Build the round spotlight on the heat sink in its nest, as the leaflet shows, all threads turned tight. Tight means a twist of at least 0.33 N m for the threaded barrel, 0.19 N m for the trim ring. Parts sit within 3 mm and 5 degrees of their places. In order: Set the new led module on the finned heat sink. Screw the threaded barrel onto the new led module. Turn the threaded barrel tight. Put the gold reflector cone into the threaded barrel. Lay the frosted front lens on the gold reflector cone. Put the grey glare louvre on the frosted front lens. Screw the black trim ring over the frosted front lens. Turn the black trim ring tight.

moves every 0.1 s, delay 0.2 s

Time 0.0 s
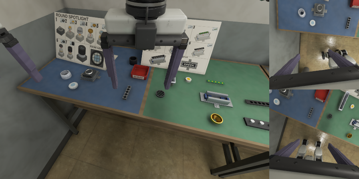C548 R507558307500600500600500498128e579509296 L409564319500600500600500498128e380494250 E501548

hold
B502500495
B507500484
B514500468
L501501502 B520499454
R502501501 B525498443
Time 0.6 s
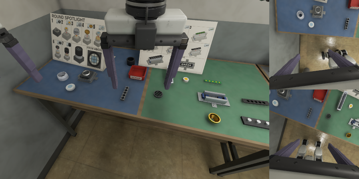C548 R507558307500600500600500498128e577509296 L409564319500600500600500498128e380494247 E501548

L502500501 B528498436
B530499432
B529499432
B527498437
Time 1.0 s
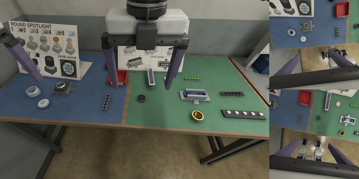C548 R507559306500600500600500498128e579509296 L410564319500600500600500498128e381493250 E501548

B523498446
L500499499 B518499458
B512500472
R498499499 B506500487
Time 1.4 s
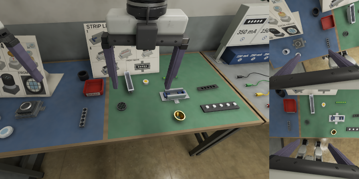C548 R507559306500600500600500498128e579509296 L410564319500600500600500498128e380493250 E501548

L498500498
hold
hold
hold
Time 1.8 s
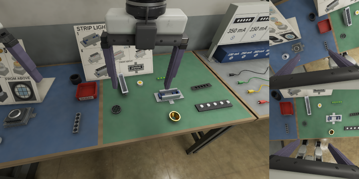C548 R507558306500600500600500498128e579509296 L409564319500600500600500498128e380494250 E501548

E501500
E514501
E541503
E571505
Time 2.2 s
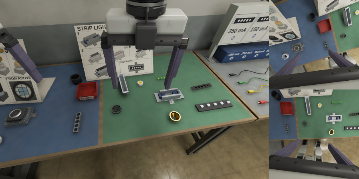C548 R508558306500600500600500497128e580509295 L410564320500600500600500497128e381494252 E502548

E590507
E588507
E564505
hold
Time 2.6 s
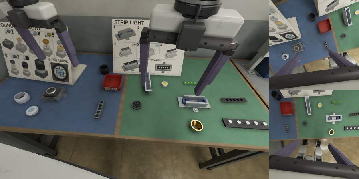C550 R535558299500600500592500460128e598508262 L450564348500600500592500460128e397493295 E523550

hold
hold
hold
hold
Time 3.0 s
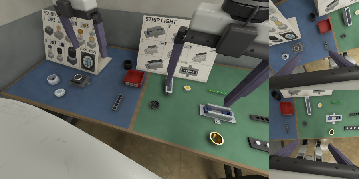C550 R541558296500600500588500453128e600508254 L460564352500600500588500453128e402493304 E528550

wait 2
L499500500
L497500500500499500500
L492500500500497500500
L487501500500496499500
L483502500500494499500
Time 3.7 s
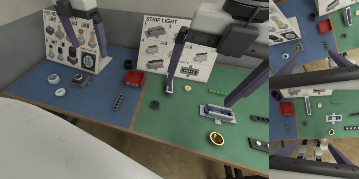C550 R541558296500600500588500453128e600508254 L458564352500600500589500455128e401494303 E528550

L479503499500493499500e486507491
L477505498500492499500e484509489
L476507497499491498500e482513489
L476510495498490498500
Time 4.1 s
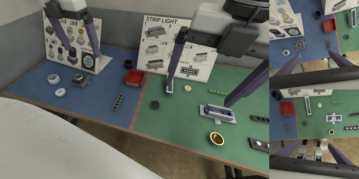C550 R541558296500600500588500453128e600508254 L448565352503600500594498466128e394498299 E528550

L478514492498490498500
L481517491497491497500e481526491
L486520490496491496500e483528492
L493523488496493496500
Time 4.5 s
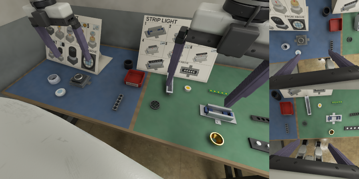C550 R541558296500600500588500453128e600508254 L439571349507600498597492479128e385509294 E528550

L500525487495495496500e489534498
L507525487495496496500e494537503
L514525487495498496500e497539506
L522524487495500496500
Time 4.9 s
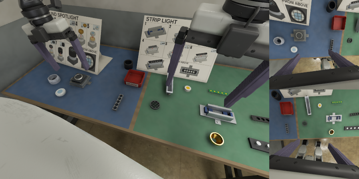C550 R541558296500600500588500453128e600508254 L440583343516598491598483489128e379524293 E528550

L529521488496502497500e507537516
L534518488497505498500e514538520
L538513490499507499500e518531522
L539509490500507499500e521523523
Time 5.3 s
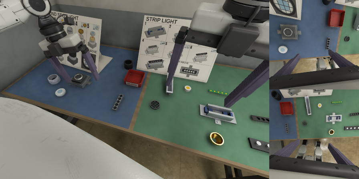C550 R541558296500600500588500453128e600508254 L451591338519597485597479487128e383541300 E528550

L539505491501508500500e525518525
L538502491503509501500e527513525
L536500492504509502500e527506524
L533498492505509503500e528503523
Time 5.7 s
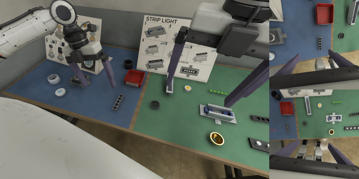C550 R541558296500600500588500453128e600508254 L469594334516597485595480474128e394549311 E528550

L529495493506509503500e528499521
L526494495506508503500e524496518
L522494496507507503500e524493516
L519494497507507503500e520494513
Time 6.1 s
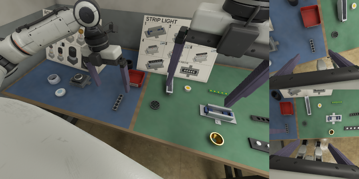C550 R541558296500600500588500453128e600508254 L482592331509599491591488460128e406549320 E528550

L515494497506506502500e517494510
L512495498505504502500e513493508
L509496498504503502500e513492507
L506497499503503501500e508495504
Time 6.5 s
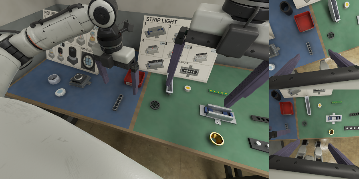C550 R541558296500600500588500453128e600508254 L489590329505600501587496452128e415546326 E528550

L504498500502502500500e505497502
hold
hold
hold
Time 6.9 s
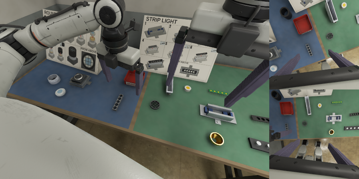C550 R541558296500600500588500453128e600508254 L491589329503600504586499449128e417544327 E528550

R508500495e507495491 L508502502500500500496e506496502
R518501489e516491481 L519504505501501499489e514494506
R530502482e525497474 L531506510502502499500e525498510
R539502477e531506468 L540509513502503498481e534502510
R544502475e532510464 L545511514502503498500
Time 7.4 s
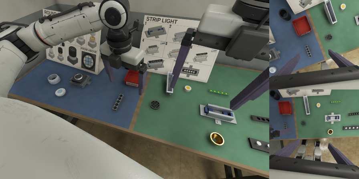C550 R546558293500600500588500453128e607506247 L497590331504600505585499448128e424543329 E528550

R545502473e530511461 L547511515503503498492
R544502473e527512459 L548511515504504498500
R544503473e523512458 L548510515503504497492
R545503473e520513456 L548510515503503497500
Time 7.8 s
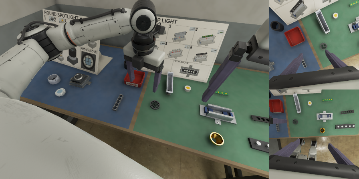C550 R565559281500600501588501453128e620511229 L517595337506600507583499444101e442545332 E528550

R545503473e516514456 L548510516504503497492
R545502474e512514457 L548511515504504497500
R545502474e509514457 L548510515503504497492
R544502473 L547510516503503498500
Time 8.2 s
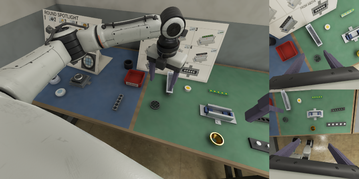C550 R585560269499600500588501453128e628517209 L538600344510599511580499440085e460546331 E528550

R544503473 L548511516504503498492
R545503474 L548511515504503497500
R545502474 L546511515504503497495
R543502474 L540514513503503498500
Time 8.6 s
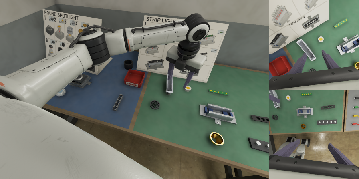C550 R605562257499600500588501453128e629524190 L559605350513598514576500435069e480545325 E528550

R540502476 L532517510503503498500
R531502482 L519516506
R520501488 L507514503
R510500494e497497493 L501509502
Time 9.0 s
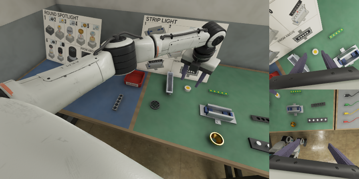C550 R624563246499600500588501453128e627529178 L575611355515597517574500432064e496545314 E528550

Re499497497 L500504501
hold
hold
hold
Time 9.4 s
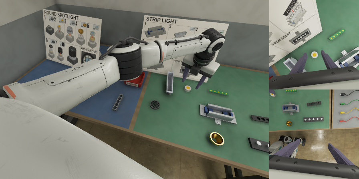C550 R628563244500600500588500453128e627528176 L576614356516597518574500432064e496547314 E528550

L500507499500500500496
L500514499500500500490
L500516500
L500514500
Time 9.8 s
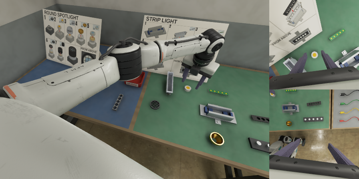C550 R628563244500600500588500453128e627528177 L576617356516597518574500432064e496548314 E528550

L500508500
hold
hold
L500500500500500500469
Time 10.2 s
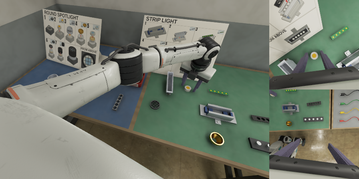C550 R628563244500600500588500453128e627528177 L576621356516597518574500432054e497550313 E528550

hold
hold
hold
hold
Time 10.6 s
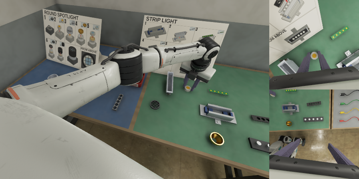C550 R628563244500600500588500453128e627528177 L576621356516597518574500432032e497550313 E528550

hold
L500489500
L498478500500499500500
L488468502500497500500e482485517
L476464503499494500500
L461474504498491500500
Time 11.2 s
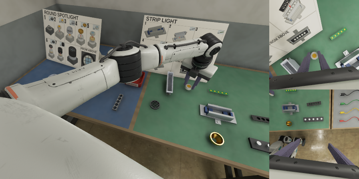C550 R628563244500600500588500453128e627528177 L575614356516597518574500433032e493546317 E528550

L450488505497488501500
L446495506497487501500
L445497506498487501500
L445498505498487501500
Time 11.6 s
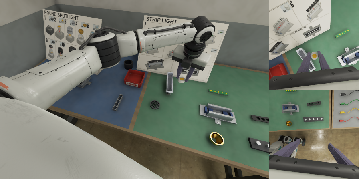C550 R628563244500600500588500453128e627528176 L557605358514597519584499445032e472546328 E528550

L445497505498486501500e454499509
L444498506498486502500
L444498506498487502500
L445499505498487501500
